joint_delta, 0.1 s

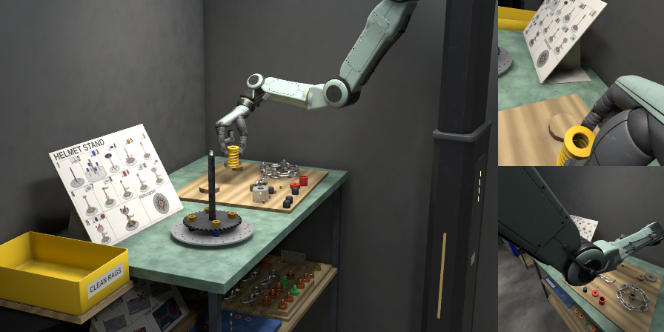R joints 8 25 69 42 -87 -50, 637 85 131, -24 24 -94, 65 76 3, 16, tips 19 31 148, 20 80 150, 8 52 78, -13 49 71. Torso joints 837. Camera -607 2163 763, 48 -84 -27, -87 -49 0

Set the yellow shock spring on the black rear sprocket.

R455464594494485573485t502518495i502483495m500500498r500501497
